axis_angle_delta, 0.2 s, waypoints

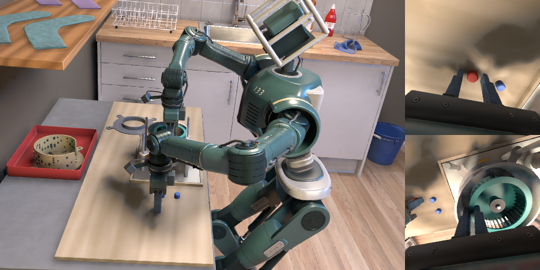R 391 80 144, -1 0 -100, 0 -100 0, 9. L 413 280 30, -1 0 -100, 0 -100 0, 36. Base. Camera 390 1326 800, -7 -89 -45, -99 3 9

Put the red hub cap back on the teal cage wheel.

right position: 0.0 0.0 -0.1; gripper: 2.2
left position: 0.0 0.0 0.0; gripper: 0.1
base: 0.0 0.0 0.0
